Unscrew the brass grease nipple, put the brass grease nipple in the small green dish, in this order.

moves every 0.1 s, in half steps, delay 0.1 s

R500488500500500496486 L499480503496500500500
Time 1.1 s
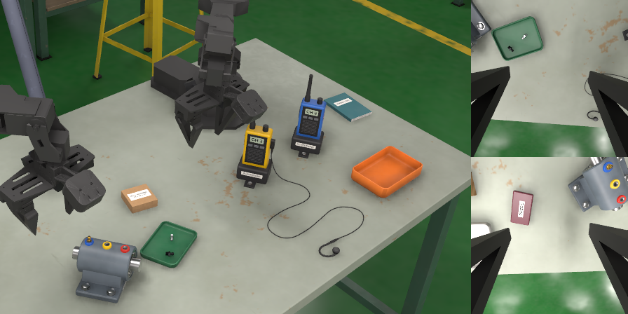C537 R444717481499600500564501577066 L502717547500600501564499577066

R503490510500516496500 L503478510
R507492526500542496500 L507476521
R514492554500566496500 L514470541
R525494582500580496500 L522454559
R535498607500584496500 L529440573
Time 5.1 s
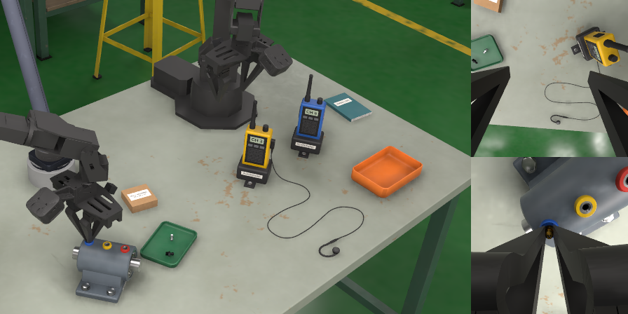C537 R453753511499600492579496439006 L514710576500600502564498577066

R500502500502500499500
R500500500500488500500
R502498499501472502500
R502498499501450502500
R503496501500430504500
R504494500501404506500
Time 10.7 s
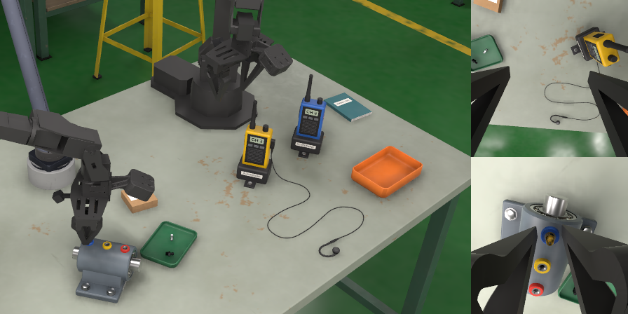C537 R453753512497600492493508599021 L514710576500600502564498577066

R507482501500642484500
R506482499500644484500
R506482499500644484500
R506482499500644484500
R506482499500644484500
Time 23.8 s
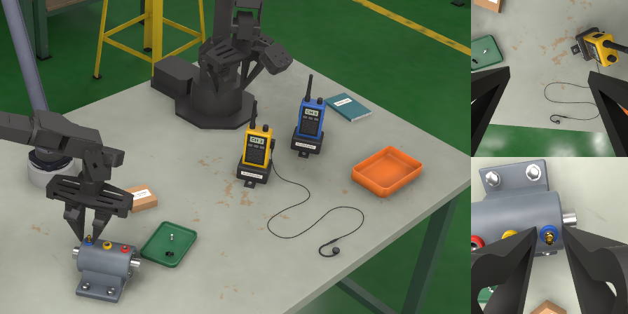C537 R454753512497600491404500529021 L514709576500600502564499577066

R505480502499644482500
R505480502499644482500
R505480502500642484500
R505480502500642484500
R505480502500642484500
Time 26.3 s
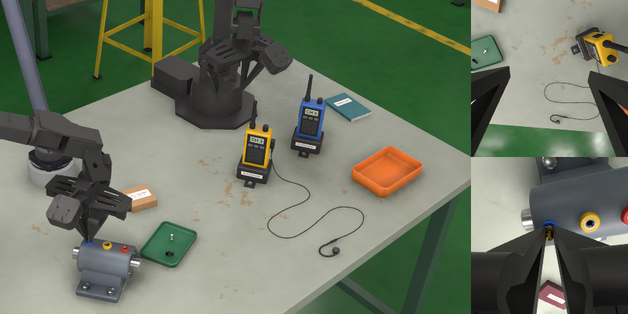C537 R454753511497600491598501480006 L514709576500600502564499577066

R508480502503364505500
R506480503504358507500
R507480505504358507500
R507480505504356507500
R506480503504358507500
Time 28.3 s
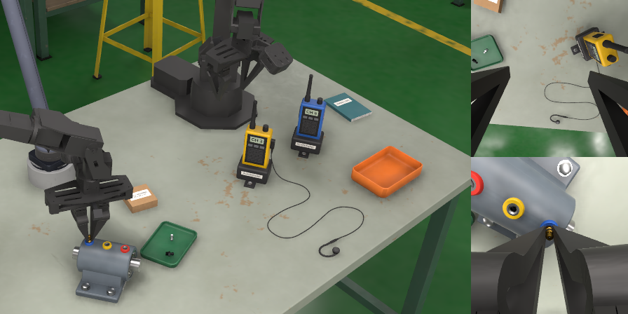C537 R454752512497600492419493442006 L514709576500600502564499577066

R503480498503356505500
R503480498505356504500
R505482497505364504500
R506482499505402502500
R506482499503446498515
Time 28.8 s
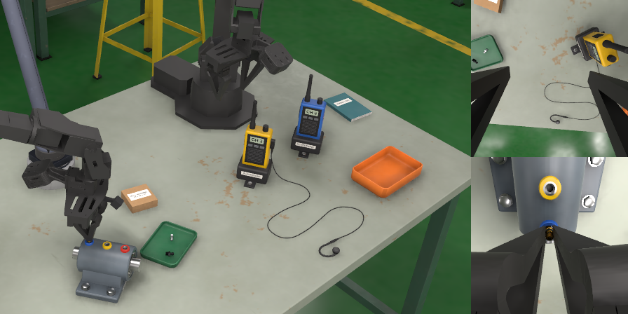C537 R453752512497600491505491400006 L514709576500600502564499577066

hold
hold
hold
R504482500502506495500
R504482500501544490500
R506482499499588487500
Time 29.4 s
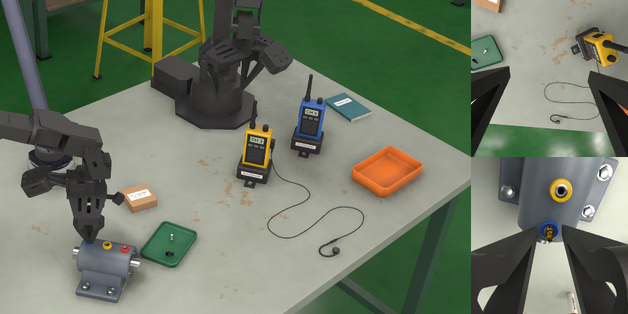C537 R454752512497600491519492402021 L514709576500600502564499577066

R506482499500622484500
R506482499500638484500
R506482499500642484500
R506482499499644482500
R506482499499644482500
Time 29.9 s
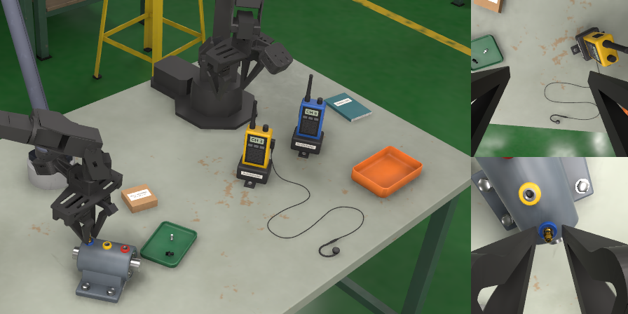C537 R454752512497600491446491416021 L514709576500600502564499577066

R508482498499642482500
R508482498499642482500
R506482499500642484500
R506482499500644484500
R506482499500644484500
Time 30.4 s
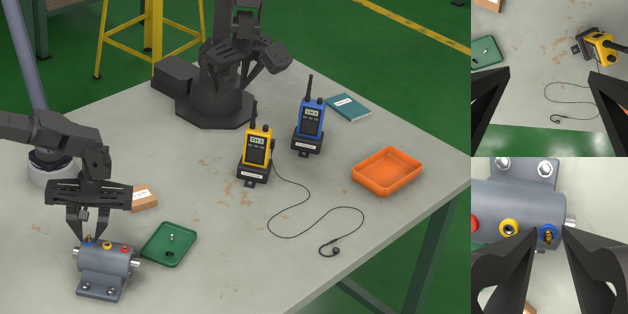C537 R454752512497600491400497501021 L514709576500600502564499577066

R504482500499644482500
R504482500499644482500
R505482502499642482500
R505482502500642484500
R505482502500642484500
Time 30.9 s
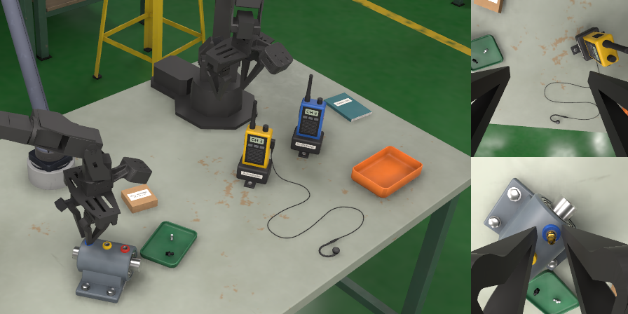C537 R454752511497600491448506585021 L514709576500600502564499577066

R505482502500642484500
R507482501499644482500
R507482501499644482500
R506482499499644482500
R504480500500642484500
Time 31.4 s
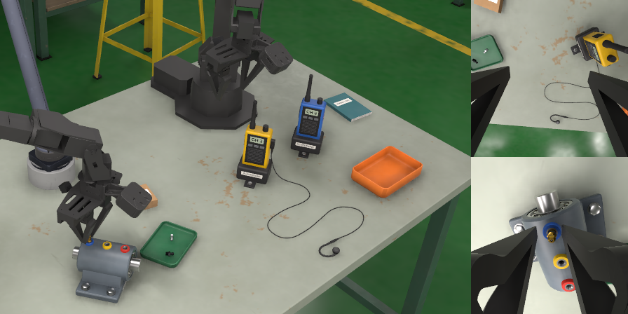C537 R454752511497600491544509589021 L514709576500600502564499577066

R505482502500642484500
R505482502500642484500
R507482501499644482500
R507482501500636484500
R507482501499598487500
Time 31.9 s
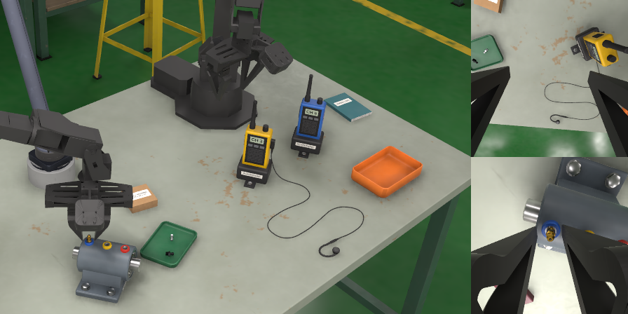C537 R454752512497600492599504511021 L514709576500600502564499577066

R507482501501554490500
hold
hold
R507482501502504495479
hold
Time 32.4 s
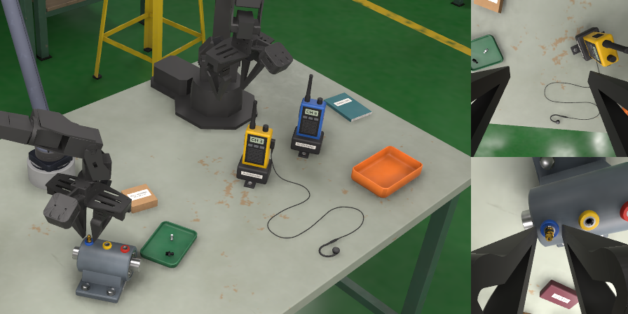C537 R454752512497600492595500469021 L514709576500600502564499577066

hold
hold
hold
hold
R507482501503476496500
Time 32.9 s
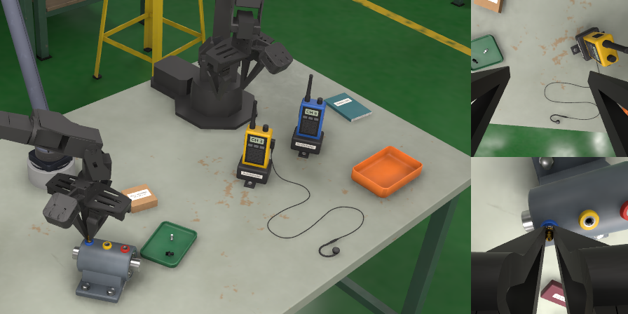C537 R454752512497600492595500468006 L514709576500600502564499577066

R507482501502434499500
R507482501504392503500
R507482501503368505500
R508482502504360507500
R508482502504358507500
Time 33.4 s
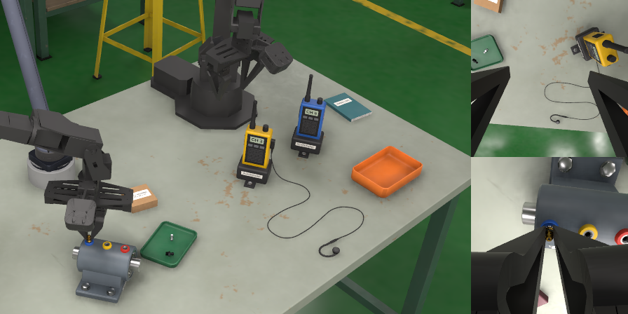C537 R454752512498600492599504515006 L514709576500600502564499577066

R508482502504358507500
R508482502504358507500
R508482502504358507500
R508482502502358508500
R506482503502358508500
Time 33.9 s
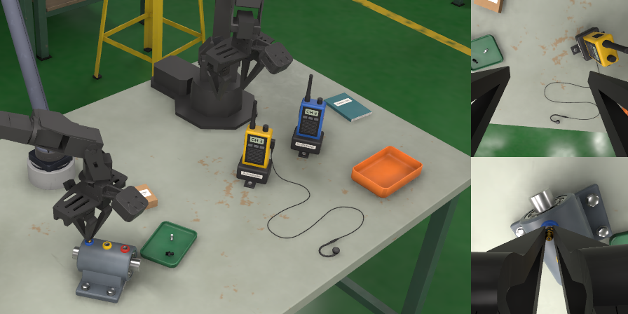C537 R454752512498600492541508591006 L514709576500600502564499577066

R506482503502358508500
R506482503502356508500
R505482504502356508500
R505482504502356508500
R504482503502356508500
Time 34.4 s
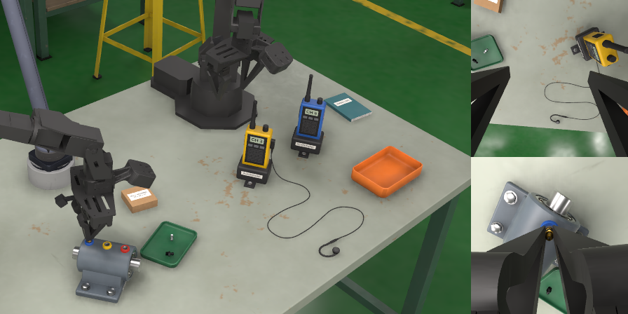C537 R454752512498600492445505583006 L514709576500600502564499577066

R504482503504358507500
R504482503504358507500
R503482501504358507500
R503482501503356505500
R503482501503356505500
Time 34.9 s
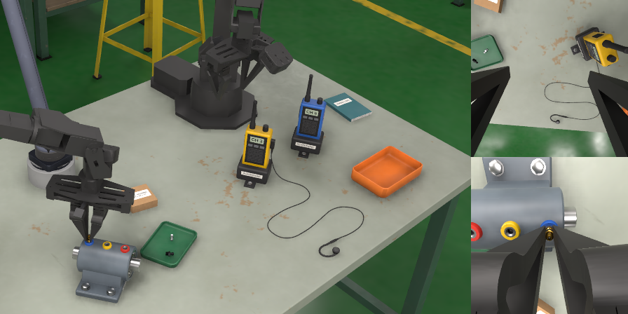C537 R454752512497600492400497498006 L514709576500600502564499577066

R504482500503356505500
R504482500503356505500
R503482498503356505500
R503484498505358504500
R503482498505358504500
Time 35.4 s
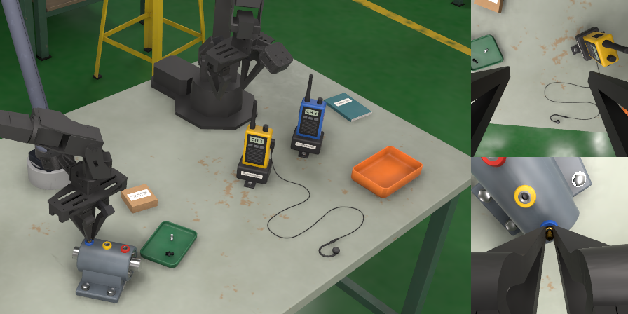C537 R454752512497600491449491415006 L514709576500600502564499577066

R504480500505382504500
R506474499503424501500
R506466499
R507460501
R507458501
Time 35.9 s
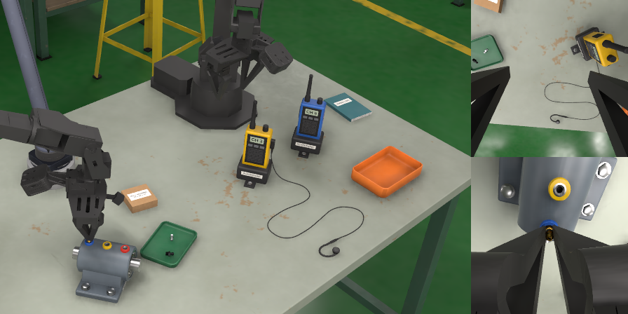C537 R454752512497600491519492402006 L514709576500600502564499577066

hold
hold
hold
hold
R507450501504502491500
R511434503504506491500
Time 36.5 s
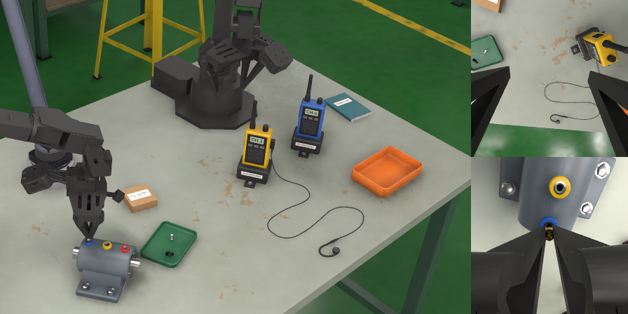C537 R453751512496599491520492402006 L514709576500600502564499577066

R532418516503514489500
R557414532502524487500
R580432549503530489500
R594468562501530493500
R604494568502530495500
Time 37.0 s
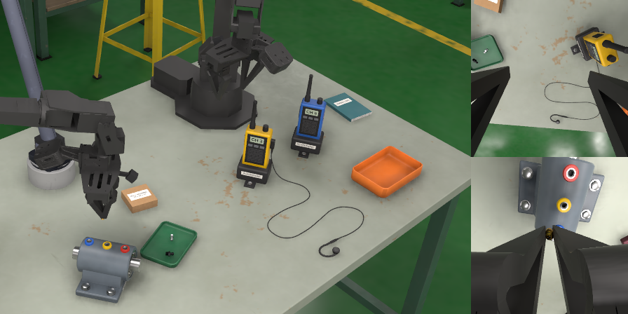C537 R461740516499600492507492401006 L514709576500600502564499577066

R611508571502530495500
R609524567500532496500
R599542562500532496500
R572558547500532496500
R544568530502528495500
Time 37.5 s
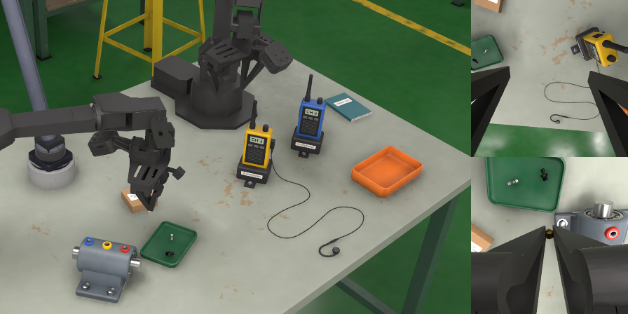C537 R481746528499600492484492402006 L514709576500600502564499577066

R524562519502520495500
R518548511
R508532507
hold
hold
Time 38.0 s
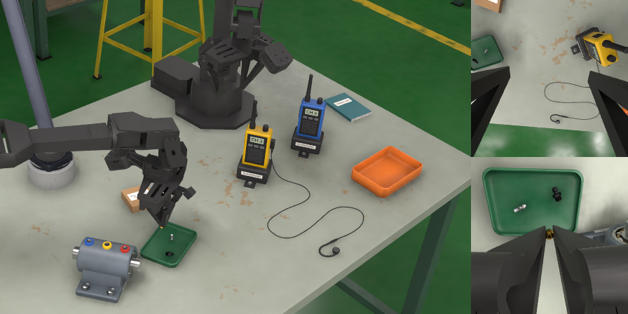C537 R486757530499600492474492404006 L514709576500600502564499577066

hold
R499508507
R497520511
R496538514
R497546515
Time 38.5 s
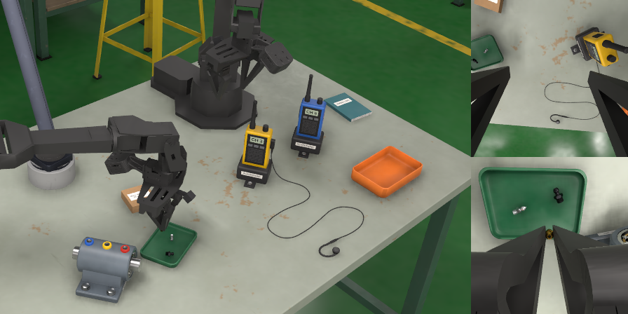C537 R485760531499600492473492404006 L514709576500600502564499577066

R498550513
R499546510
R498536508
R498526505
hold
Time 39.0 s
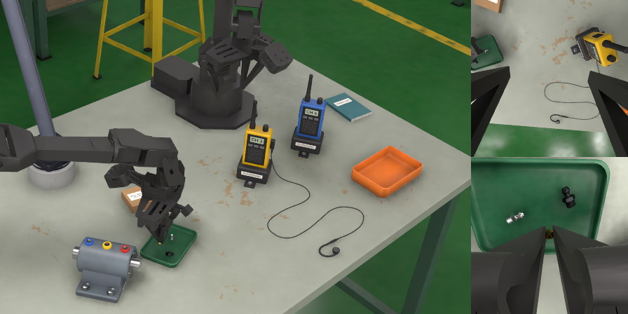C537 R485769532499600492474492404006 L514709576500600502564499577066

hold
hold
R499498503502500499511
hold
hold
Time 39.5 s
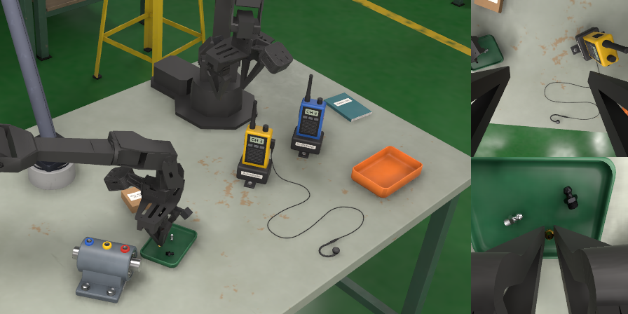C537 R485771533499600492474492404012 L514709576500600502564499577066

hold
R504492503
R503480501
R503462501
R503434501
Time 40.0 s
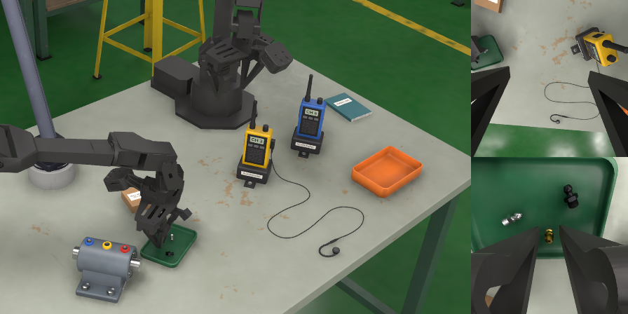C537 R484771533498600492474492404017 L514709576500600502564499577066

R506404503
R509376504
R510354506502500492500
R510348506
R510350506505500488523
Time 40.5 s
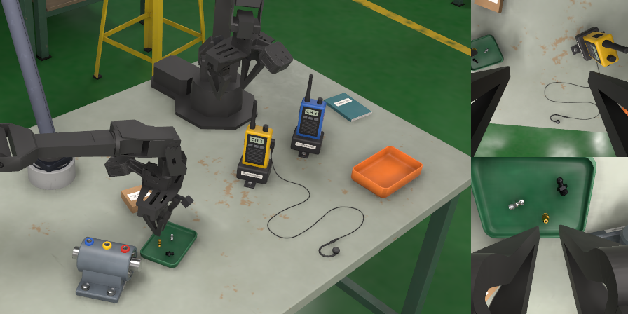C537 R484761532495599490473489404017 L514709576500600502564499577066

R507366505
R505384504
R504408503
hold
R504440503
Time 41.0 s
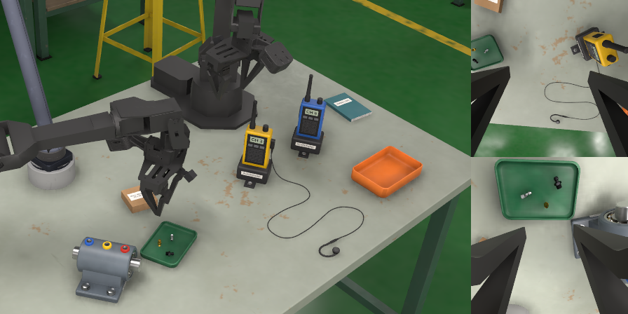C537 R484748532495599491473490404040 L514709576500600502564499577066

hold
hold
hold
hold
hold
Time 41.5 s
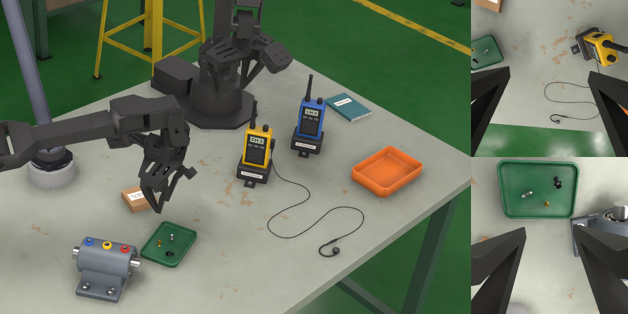C537 R484747532496599491473490404040 L514709576500600502564499577066

hold
hold
hold
hold
hold
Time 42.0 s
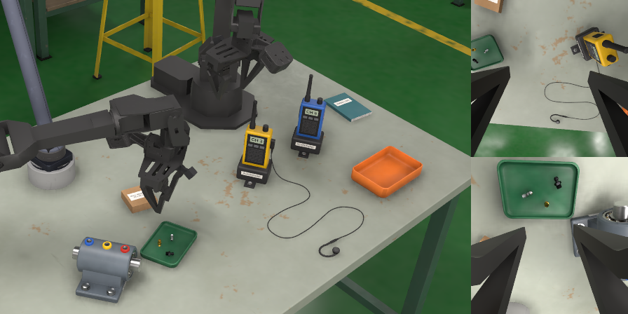C537 R484746532496599491473490404040 L514709576500600502564499577066

done
